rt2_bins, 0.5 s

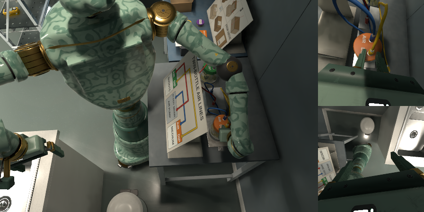R 373 -294 1321, 0 0 -100, 0 -100 0, 110. L 411 404 1021, -59 27 -76, 40 92 2, 28. Base. Camera 657 16 1959, -45 13 -89, 36 93 -5

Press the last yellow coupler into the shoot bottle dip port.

0 128 128 128 128 128 128 0 136 125 143 120 115 130 190 128 128 128
